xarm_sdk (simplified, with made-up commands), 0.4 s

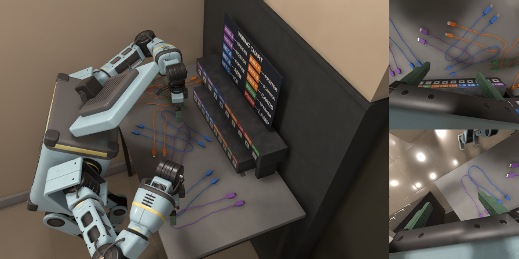R 361 -323 241, 0 1 -100, 2 100 1, 110. L 422 157 241, 0 0 -100, 1 100 0, 110. Base. Camera 347 -1015 1388, 9 67 -74, 99 -12 1
right.set_servo_cartesian([360.6, -323.0, 240.7, 179.3, 0.1, 179.1])
right.set_gripper_position(850)
left.set_servo_cartesian([421.8, 157.4, 241.0, -179.7, 0.3, 179.6])
left.set_gripper_position(850)
base.move(0.0, 0.0, 0.0)

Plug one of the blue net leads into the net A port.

right.set_servo_cartesian([360.4, -323.0, 240.8, 179.3, 0.1, 179.1])
left.set_servo_cartesian([452.6, 163.3, 208.1, -181.5, 5.0, 168.8])
left.set_gripper_position(492)
base.move(0.0, 0.1, 0.0)
